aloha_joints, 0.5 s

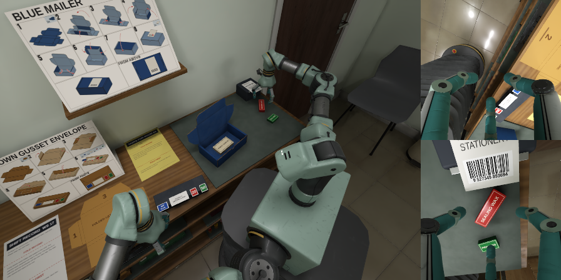R joints 122 79 -117 76 -125 118 -73, 406 -617 90, -1 0 -100, -87 -49 0, 94, tips 0 -55 147, 48 28 147, -47 28 146. L joints 108 64 -77 129 -116 136 54, 333 295 182, 0 0 -100, 82 58 0, 51, tips 0 34 146, 29 -17 146, -29 -17 146. Torso joints 286. Base. Camera 59 309 862, 42 -48 -77, -80 -59 -6
[1.894, 1.123, -1.344, 2.260, -2.018, 2.375, 0.942, 0.36, 0.000, 0.034, 0.146, 0.029, -0.017, 0.146, -0.029, -0.017, 0.146, 2.131, 1.377, -2.049, 1.335, -2.175, 2.053, -1.265, 0.66, 0.000, -0.055, 0.147, 0.048, 0.028, 0.147, -0.047, 0.028, 0.146, 0.286, 0.000, 0.000, 0.000]

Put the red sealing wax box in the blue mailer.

[1.894, 1.122, -1.344, 2.260, -2.018, 2.375, 0.943, 0.36, 0.000, 0.034, 0.146, 0.029, -0.017, 0.146, -0.029, -0.017, 0.146, 2.115, 1.377, -2.047, 1.329, -2.166, 2.029, -1.263, 0.66, 0.000, -0.056, 0.146, 0.048, 0.028, 0.147, -0.048, 0.028, 0.146, 0.286, 0.000, 0.000, 0.000]
